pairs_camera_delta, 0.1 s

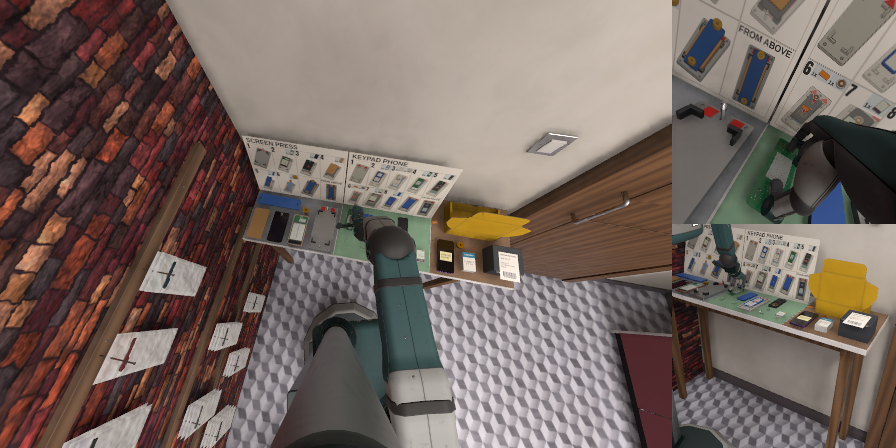R 67 -23 1054, -26 28 92, 28 -89 35, 29, tips 16 16 107, 16 78 108, 6 43 74. Base. Head 85 69. Camera 988, 0 -36 -93

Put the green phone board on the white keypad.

position x=+1 y=+3 z=+7 rotation rx=+0.0 ry=-0.1 rz=+0.0 grip=+1 thumb thumb_x=+0 thumb_y=+0 thumb_z=+0 index index_x=+0 index_y=+0 index_z=+0 middle middle_x=+0 middle_y=+0 middle_z=-1 | base forward=+0 left=+0 turn_left=+0.0 | head pan=-0.1 tilt=+0.0
